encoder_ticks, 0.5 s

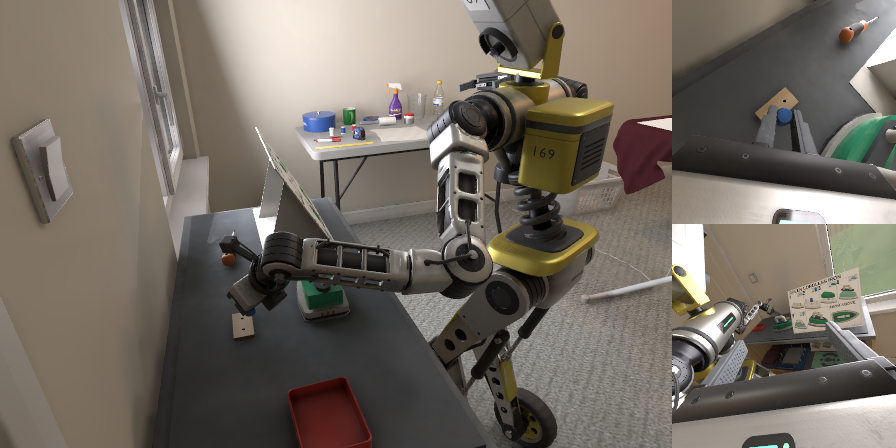R joints 11 50 25 114 -38 89 -35, 317 -248 356, 0 100 -7, 98 -2 -17, 110. L joints -45 36 75 91 86 -75 139, 189 652 82, 66 2 -75, 17 -98 12, 20. Torso joints 400. Base. Camera -467 956 574, 70 -57 -43, -64 -76 -4
2172,2621,2333,3340,1611,3063,1647,110,1533,2457,2896,3081,3030,1190,3631,20,400,0,0,2048

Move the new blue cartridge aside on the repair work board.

2173,2621,2332,3340,1611,3062,1647,110,1513,2270,2999,3150,2949,1222,3592,0,400,0,0,2048
